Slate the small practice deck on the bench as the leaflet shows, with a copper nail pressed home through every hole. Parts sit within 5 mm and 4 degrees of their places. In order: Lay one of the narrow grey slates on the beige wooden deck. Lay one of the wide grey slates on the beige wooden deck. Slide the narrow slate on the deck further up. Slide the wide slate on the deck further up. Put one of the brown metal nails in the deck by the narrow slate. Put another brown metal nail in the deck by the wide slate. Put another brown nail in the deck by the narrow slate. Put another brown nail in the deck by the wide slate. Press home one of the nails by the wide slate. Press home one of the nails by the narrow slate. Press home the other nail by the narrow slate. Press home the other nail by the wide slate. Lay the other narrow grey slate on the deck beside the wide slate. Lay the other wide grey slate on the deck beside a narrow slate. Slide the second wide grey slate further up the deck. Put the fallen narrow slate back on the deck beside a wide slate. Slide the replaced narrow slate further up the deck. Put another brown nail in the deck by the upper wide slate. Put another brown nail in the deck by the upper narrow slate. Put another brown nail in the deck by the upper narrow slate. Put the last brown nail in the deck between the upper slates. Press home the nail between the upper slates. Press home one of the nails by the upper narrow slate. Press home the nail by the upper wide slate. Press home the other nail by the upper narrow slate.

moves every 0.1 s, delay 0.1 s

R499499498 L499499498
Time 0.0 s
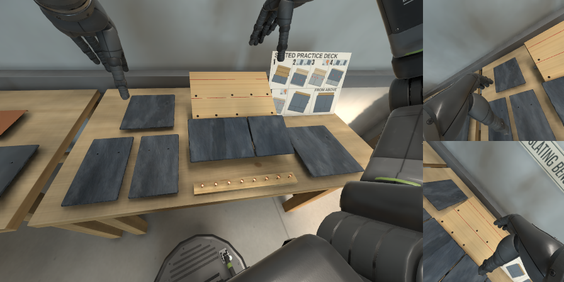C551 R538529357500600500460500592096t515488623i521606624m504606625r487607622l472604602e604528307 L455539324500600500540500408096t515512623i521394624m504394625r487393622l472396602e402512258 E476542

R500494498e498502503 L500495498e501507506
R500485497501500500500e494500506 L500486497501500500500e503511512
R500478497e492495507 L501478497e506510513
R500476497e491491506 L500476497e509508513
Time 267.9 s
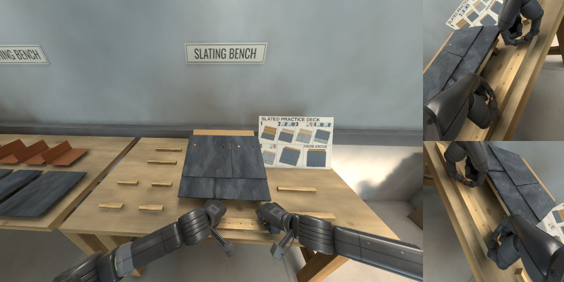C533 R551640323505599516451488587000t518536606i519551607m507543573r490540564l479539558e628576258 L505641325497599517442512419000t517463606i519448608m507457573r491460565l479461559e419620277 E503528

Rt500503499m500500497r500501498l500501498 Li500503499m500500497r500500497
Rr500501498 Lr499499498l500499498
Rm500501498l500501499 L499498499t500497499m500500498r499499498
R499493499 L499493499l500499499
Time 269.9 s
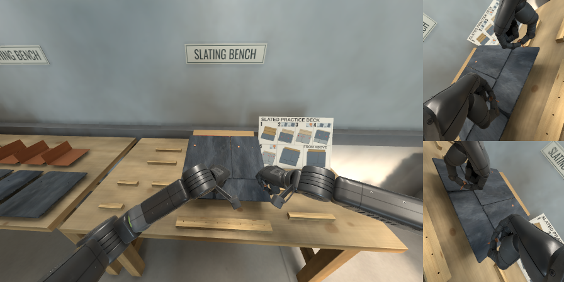C533 R551610348505597525451480585000t517537606i520551608m507544568r490541561l478540555e624565268 L509610349497596529442521421000t517463606i519449608m507457568r490459561l479460555e429605295 E503528

R502480550508500500500 L505481549510500500500
R501481549508500500500 L505482548510500500500
R501481549508500500500e483495522 L505482548510500500500
R501481550508500499500e481494523 L505482549510500500500
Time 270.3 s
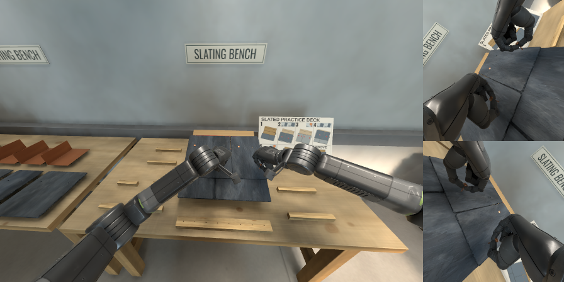C533 R552603367505594534451473583000t517537606i520551608m507544568r490541561l478540555e620565275 L511603368497592539442530424000t517463606i519449608m507457568r490459561l479460555e433600299 E503528

R501482549508500499500e479496523 L505482549510500499500
R500484547508500500500e478498522 L505485546509500499500
R501487543507500500500e478498520 L504488542508500500500
R501494537 L503495537506500500500
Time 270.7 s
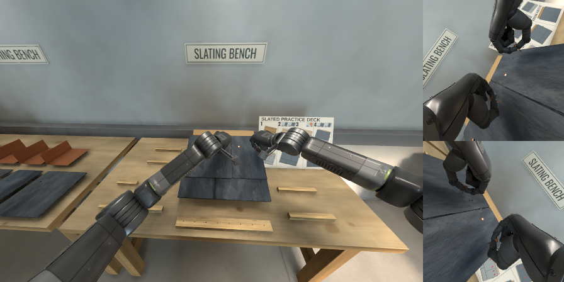C533 R553596388505590544451464579000t517537606i520551608m507544568r490541561l478540555e611562284 L514596388497586550442539428000t517463606i519449608m507457568r490459561l479460555e440592304 E503528

R501501531 L501501531
R500507521 L499507520
R499509510 L499509510
R499506503 L499507503
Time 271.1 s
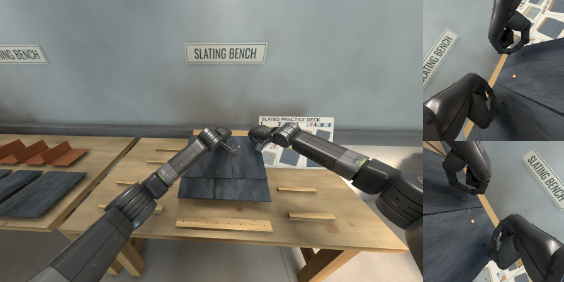C533 R553598400505589545451463579000t517537606i520551608m507544568r490541561l478540555e602563291 L515598401496585553442542430000t517463606i519449608m507457568r490459561l479460555e446587306 E503528

hold
R499499498501500500500
R499499498
hold
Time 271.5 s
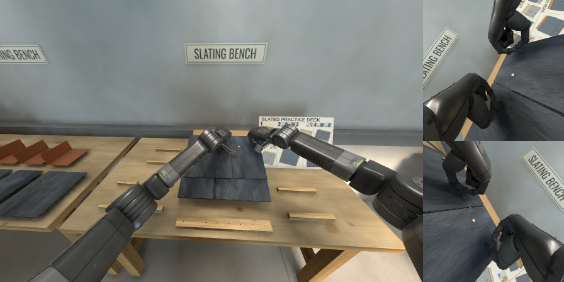C533 R553598401505589546451462578000t517537606i520551608m507544568r490541561l478540555e602563292 L515599401497584554442542430000t517463606i519449608m507457568r490459561l479460555e446587306 E503528

hold
R499500498 L499500500
L499500501
R499501499 L499501501
R499502500 L499501501
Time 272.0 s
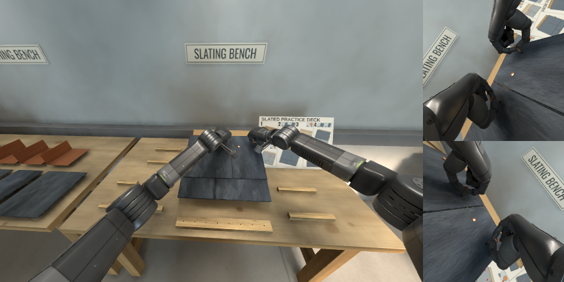C533 R553599400505589546451462578000t517537606i520551608m507544568r490541561l478540555e602564291 L515599401497584554442542430000t517463606i519449608m507457568r490459561l479460555e447587306 E503528

R499504500 L499503501
R499504500 L499504501
R499505501 L499505501
R498506501 L499506502
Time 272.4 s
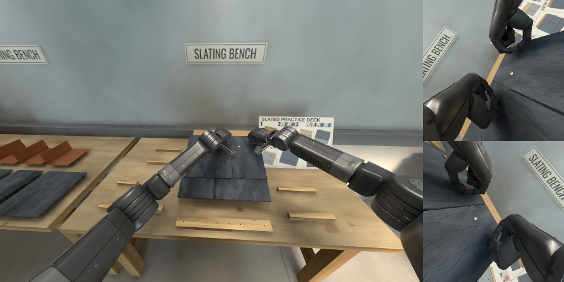C533 R554601401505589546451462578000t517537606i520551608m507544568r490541561l478540555e601565292 L515601402497584553442542430000t517463606i519449608m507457568r490459561l479460555e447588306 E503528

R498506501 L498505502
R499504501t501502499i500499499 L498503501t501498500i500502499
Rt500501500i500499500 L499500500t500499500i500501500
Rt500499500i500501500 Lt500501500i500499500
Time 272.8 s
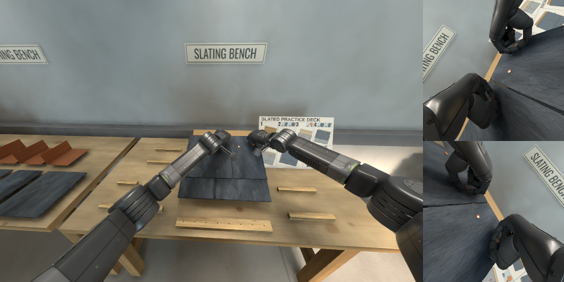C533 R553603402505589546451462578000t517537606i520551608m507544568r490541561l478540555e600566292 L515603403497584554442542430000t517463606i519449608m507457568r490459561l479460555e448588306 E503528

Rt500498500i500501500 Lt500502500
Rt500497500i500502500 Lt500502500i500498500
Rt500497500i500503500 Lt500503500i499497500
Rt500493502i499508500m500500501r500500501l500500501 Lt500507501i499492500m500500501r500500501l500500501
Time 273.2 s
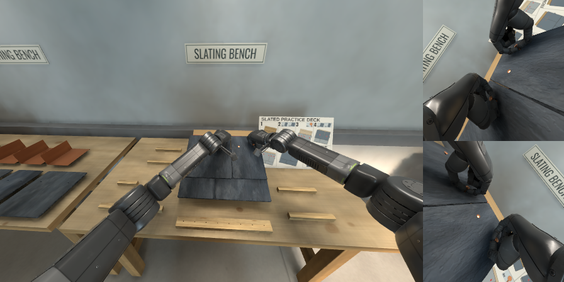C533 R553603402505589546451462578000t517536606i519552608m507544568r490541561l478540555e600566292 L515603404497584554442542430000t517464606i519448608m507457568r490459561l479460555e448588306 E503528

Rt500491502i499510500m500500503r500500502l500500502 Lt501509502i499491500m500500502r500500502l500500502
Rt500491502m500500504 Lt500509503r500501503
Rt500493501i499503500m500500504r500500502l500500502 Lt501507501m500500502r500501503l500500502
Rr500500502 Lm499500504r500500502
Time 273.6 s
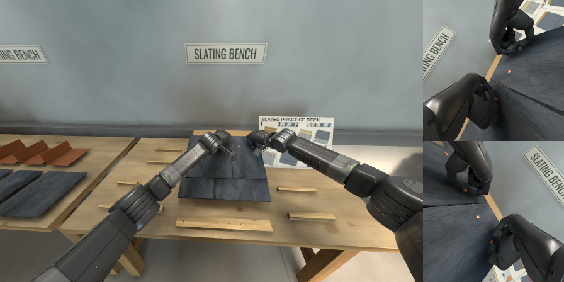C533 R553603402505589546451462578009t517529606i519562608m507544571r490541563l478540557e600566292 L515603404497584554442542430008t517471606i518439608m507457570r490460563l478460557e448588306 E503528

R499500499m500500502r500500502 Lr500500502
R499499498t500494501i499503500 L498500499t500506501i499497500l500501501
Rr500499501l501499501 Lt500506501r500500501
R500498499i500502500 L498499499t500506501
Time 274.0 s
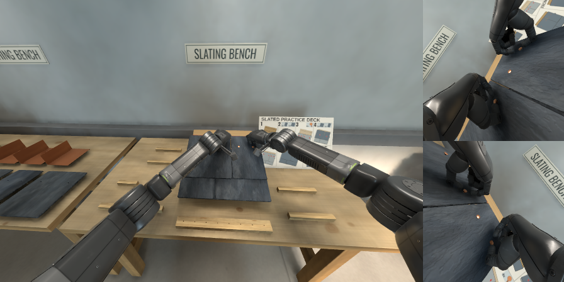C533 R553603402505589546451462578015t517524606i518564608m507544574r490541565l478540558e601566292 L515603404497584553442542430014t517475606i518436608m506457574r490460566l478460558e448588306 E503528

R503496498t500498499 L494496498l501500501
R507491496 L491492496t500502500
R506485492t501500500 L491486493500500498500t500497500l501500501e488497502
R503481489501501502500t500504500 L494481490500499497500t500494500i500500499
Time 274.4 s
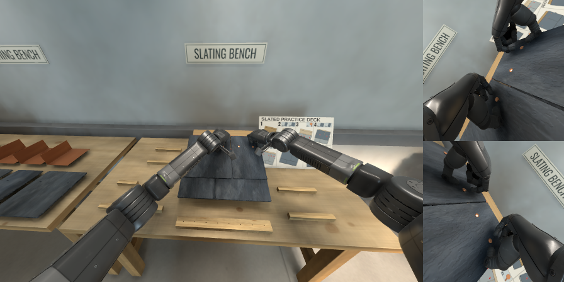C533 R555601401506589546451463579018t517522606i518565608m507544574r490540566l479539559e603564290 L513601402497585553442542430018t517479606i517435608m506457574r490460566l479460559e445588306 E503528

R500483489502502506500t500505500 L496483490500498493500t500493499
R499488491503504509500 L499489491499497489500
R498491492503505512500t500504500e509506492 L499492493499496486500t500497500
R497492492503505514500e509508492 L500492493499496485500
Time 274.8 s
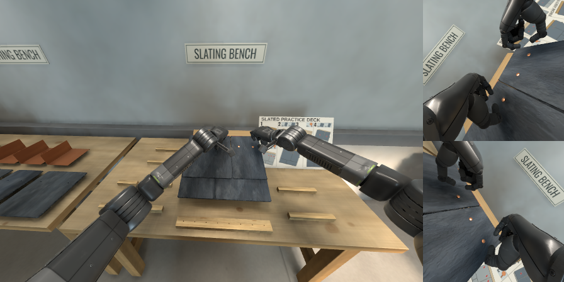C533 R556595397499587549458455579013t517526606i518565608m507544574r490540566l479539559e608565287 L512595399505585553450548428011t517472606i517435607m506457574r490460566l479461560e442590305 E503528

R496492492503505514500 L500492493499496486500
R497493493503505512500 L501493493499496487500
R497494494503504508500 L501494494500497490500
R498496496502502505500 L500496496500498494500
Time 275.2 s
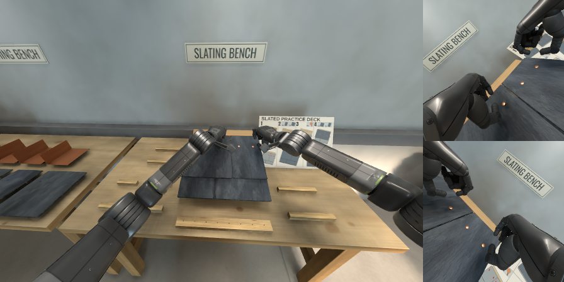C533 R554592395486584553473446579011t517529606i518565608m507544574r490540566l479539559e611570284 L513592396519583552465555424010t517471606i517435607m506457574r490460566l479461560e441595302 E503528

R499497498501501503500 L499497498500499497500
R499498499
hold
hold
